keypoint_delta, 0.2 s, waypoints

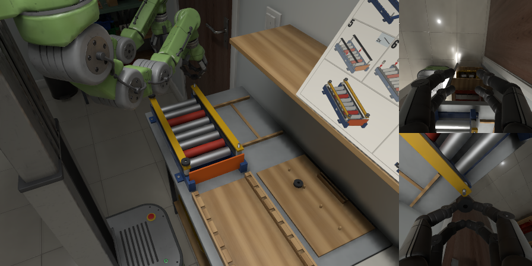R -46 656 1082, 6 97 21, -95 0 30, 23, tips 18 -19 146, 18 20 146, -18 6 142, -18 -6 142. L -192 649 1276, 0 100 0, 92 0 39, 39, tips 18 28 146, 18 -28 147, -18 -28 147, -18 27 147. Base. Camera 799, -3 68 73, 100 5 0

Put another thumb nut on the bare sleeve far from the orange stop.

R500500500486500504515500495t500513495i500482493m500494497r500506497 L500500500505500501496500498t500501500i500500500m500500500r500500500 B500500500
